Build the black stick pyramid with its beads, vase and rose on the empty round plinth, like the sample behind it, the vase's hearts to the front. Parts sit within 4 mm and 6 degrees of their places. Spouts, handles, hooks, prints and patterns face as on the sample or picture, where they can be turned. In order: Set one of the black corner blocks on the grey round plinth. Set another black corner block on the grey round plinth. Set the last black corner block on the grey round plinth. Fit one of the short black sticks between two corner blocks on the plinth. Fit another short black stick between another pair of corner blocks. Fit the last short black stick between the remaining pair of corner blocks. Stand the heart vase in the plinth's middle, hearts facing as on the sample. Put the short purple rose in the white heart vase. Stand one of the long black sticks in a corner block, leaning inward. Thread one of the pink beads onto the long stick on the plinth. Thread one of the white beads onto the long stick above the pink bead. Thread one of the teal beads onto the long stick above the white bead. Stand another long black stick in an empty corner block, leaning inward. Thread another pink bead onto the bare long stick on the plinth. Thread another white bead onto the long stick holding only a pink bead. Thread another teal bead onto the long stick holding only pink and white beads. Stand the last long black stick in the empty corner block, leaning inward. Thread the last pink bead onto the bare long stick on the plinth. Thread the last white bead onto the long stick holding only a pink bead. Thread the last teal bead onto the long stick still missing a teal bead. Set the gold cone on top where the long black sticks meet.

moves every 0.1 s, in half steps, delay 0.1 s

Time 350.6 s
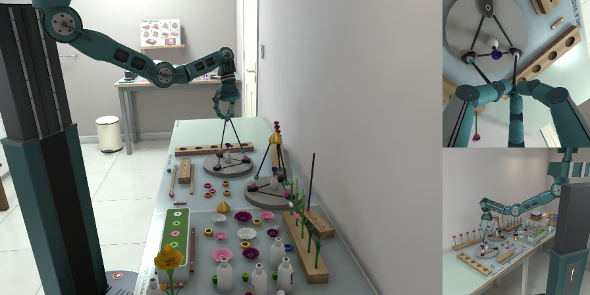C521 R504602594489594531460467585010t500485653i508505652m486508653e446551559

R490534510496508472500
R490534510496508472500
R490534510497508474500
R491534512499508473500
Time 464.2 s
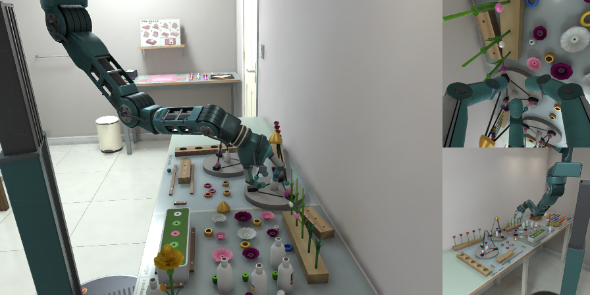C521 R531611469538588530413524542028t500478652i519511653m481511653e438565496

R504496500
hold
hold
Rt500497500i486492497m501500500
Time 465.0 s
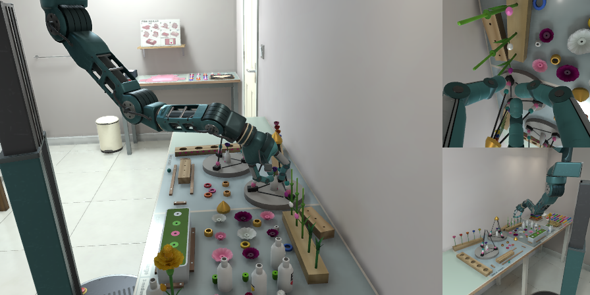C521 R533610469539588529413524543017t500475652i503502645m481511653e440563496

Ri485491484
Ri487493484
Ri492495487
Ri495497489
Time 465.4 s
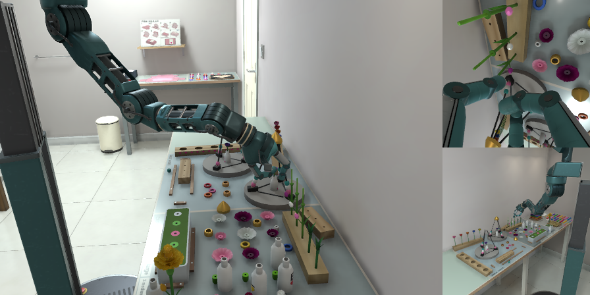C521 R533610469539587529413524543025t500475652i486492628m481511653e440563496

Ri497498491
Ri499499492
Ri499500492
Ri500500492
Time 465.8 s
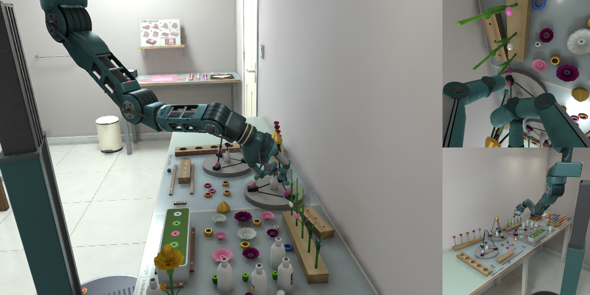C521 R533610469539588529413524543030t500475652i480489616m481511653e440563496

R500506500t500501499i500500492e500508500
R500520500t500503499i501500493e500520500
R500534500t500503498i501500493e500534500
R500544500t500504498i501501493e500542500
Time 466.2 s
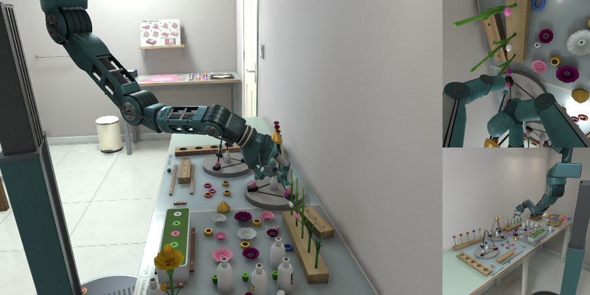C521 R533612469539588529413524543029t500476652i480489606m481511653e440565495

R500552500t500503497e500544500
R500550500t500503497e500542500
R500544500e500540500
R500540500e500540500
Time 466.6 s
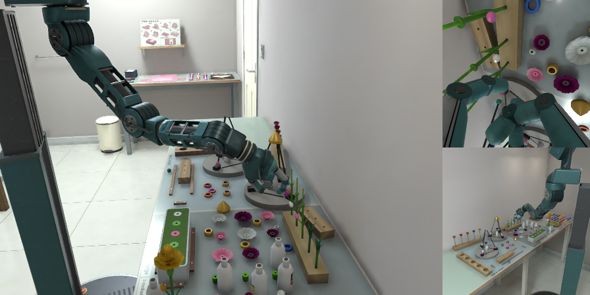C521 R533623469539587529413524543025t500480649i481489599m481511653e440574495

R500538500t500501499e500542500
R500542500e500544500
R500544500e500544500
R500544500e500544500
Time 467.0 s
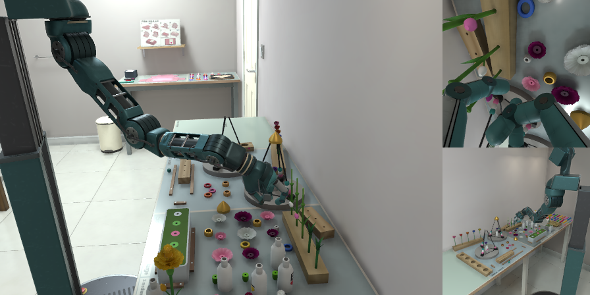C521 R533632469539587529413524543024t500481647i481489599m481511653e440583495

R500542500e500544500
R500540500e500542500
R500532500e500542500
R500518500e500532500
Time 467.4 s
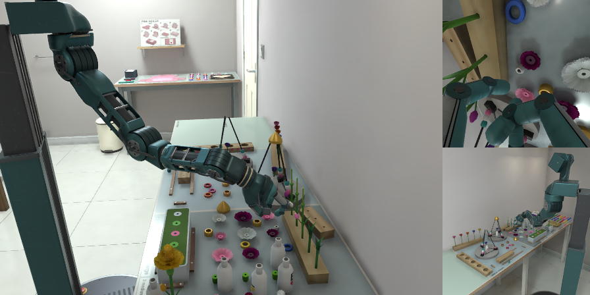C521 R533641469539587529413524543024t500482647i481489599m481511653e440593495

hold
hold
hold
hold
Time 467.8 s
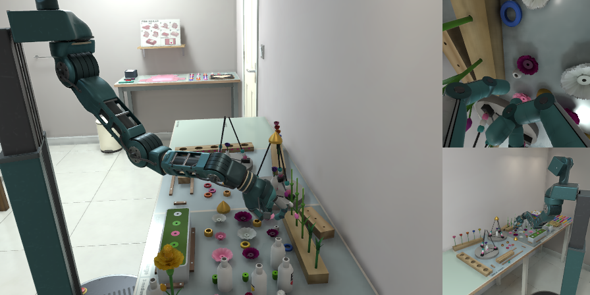C521 R533643469539588529413524543024t500482647i481489599m481511653e440597495

Rt500503501i500500508
Rt500503500i502501512
Ri502501512
Rt500501500i503501511
